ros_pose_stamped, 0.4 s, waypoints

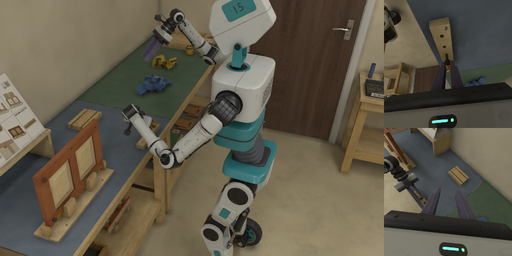R 596 -131 380, 47 48 -74, 72 -70 1, 44. L 512 27 64, 6 -65 -76, 100 7 2, 12. Base. Camera -330 1467 1194, 32 -77 -56, -92 -40 2
right_pose: {position: {x: 0.5960, y: -0.1305, z: 0.3803}, orientation: {x: -0.859, y: -0.365, z: -0.331, w: 0.137}}
right_gripper: {position: 0.0437}
left_pose: {position: {x: 0.5121, y: 0.0266, z: 0.0638}, orientation: {x: 0.643, y: 0.682, z: -0.230, w: 0.262}}
left_gripper: {position: 0.0125}
base: {forward: 0.0000, left: 0.0000, turn_left: 0.000}

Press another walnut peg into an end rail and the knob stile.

right_pose: {position: {x: 0.5961, y: -0.1302, z: 0.3805}, orientation: {x: -0.859, y: -0.365, z: -0.331, w: 0.137}}
left_pose: {position: {x: 0.5221, y: 0.0820, z: 0.1155}, orientation: {x: 0.732, y: 0.602, z: -0.110, w: 0.301}}
left_gripper: {position: 0.0000}
